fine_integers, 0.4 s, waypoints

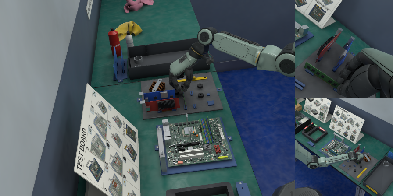R 662 -202 40, 0 0 -100, 98 21 0, 0, tips 20 47 148, 30 65 150, 8 65 149, -14 48 76. Base. Camera 490 1070 991, 20 -77 -61, -98 -16 -12
66241,-20249,4046,-19723,-24410,-4,0,1960,4710,14799,3048,6451,15013,831,6486,14876,-1356,4837,7572,0,0,0

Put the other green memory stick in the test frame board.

65249,-18234,9140,-19713,-24396,-76,0,2059,5972,14375,2873,5633,14706,784,6003,14648,-1356,4891,7162,17,0,1
